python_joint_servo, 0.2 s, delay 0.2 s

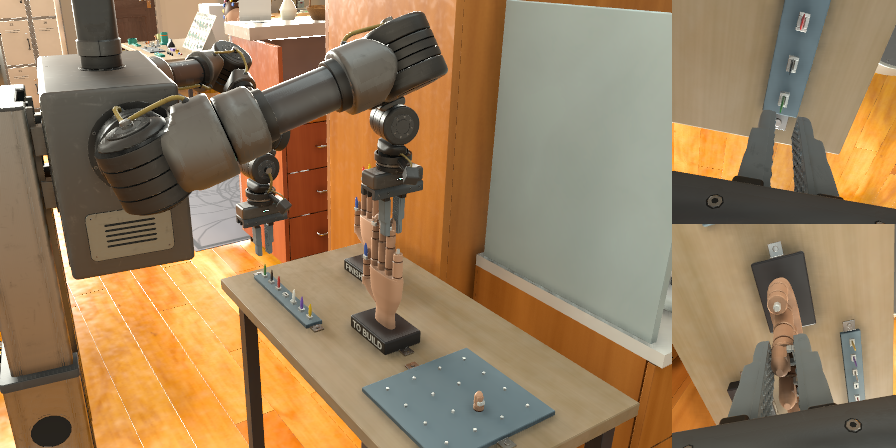R joints 109 5 -115 91 -67 19 78, 532 -56 249, 0 0 -100, -99 -13 0, 17. L joints 91 42 -124 126 -61 -19 87, 376 290 86, 0 0 -100, -99 -13 0, 15. Torso joints 790. Base. Camera -26 -1089 749, 36 85 -39, 92 -40 -1
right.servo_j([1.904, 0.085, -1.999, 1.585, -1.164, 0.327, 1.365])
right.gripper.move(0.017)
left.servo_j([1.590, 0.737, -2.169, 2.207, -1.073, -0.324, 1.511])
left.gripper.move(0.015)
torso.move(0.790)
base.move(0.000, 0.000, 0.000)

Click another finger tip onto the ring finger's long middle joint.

right.servo_j([1.904, 0.084, -2.000, 1.581, -1.165, 0.329, 1.362])
right.gripper.move(0.030)
left.servo_j([1.589, 0.738, -2.169, 2.206, -1.072, -0.325, 1.509])
